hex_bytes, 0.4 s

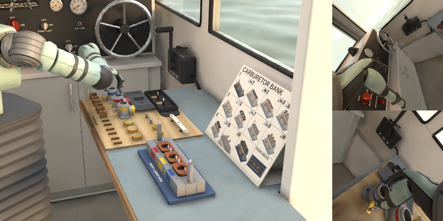R -243 716 1966, 0 100 0, 90 0 43, 49, tips 13 9 105, 18 70 105, 3 71 105. L -671 403 2166, 0 100 0, -63 0 -78, 81, tips 13 10 103, 18 -89 104, 3 -89 105. Base. Camera 786, 0 39 92, 100 0 0

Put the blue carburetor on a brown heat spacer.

8008008008008008008CA7FF8508008007A58008007A1801800800800800800800000800800800800800800800800800800800800
